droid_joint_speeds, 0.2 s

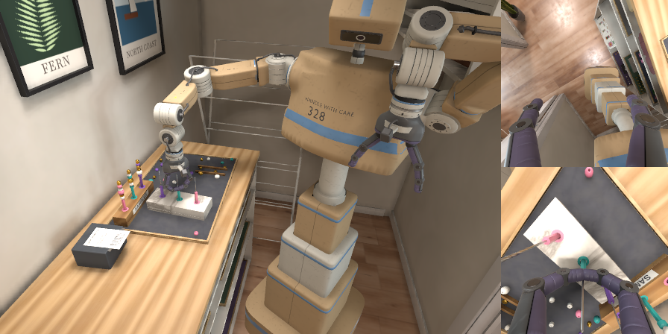R joints 80 46 -96 72 -76 -3 135, 425 -411 96, 0 0 -100, 95 -32 0, 0, tips 0 -7 129, 0 2 130. L joints 145 29 -112 108 -84 46 -108, 333 237 426, 0 0 -100, 0 -100 0, 126, tips 0 75 146, 0 -74 147. Torso joints 641. Base. Camera 978 363 806, -66 -52 -54, -64 77 4

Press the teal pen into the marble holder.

[0.01, 0.00, 0.00, 0.00, -0.01, 0.00, 0.00, 1.00, 0.000, -0.030, 0.006, 0.000, 0.039, 0.017, 0.00, 0.00, 0.00, 0.00, 0.00, 0.00, 0.00, 0.00, 0.000, 0.000, 0.000, 0.000, 0.000, 0.000, 0.000, 0.000, 0.000, 0.00]
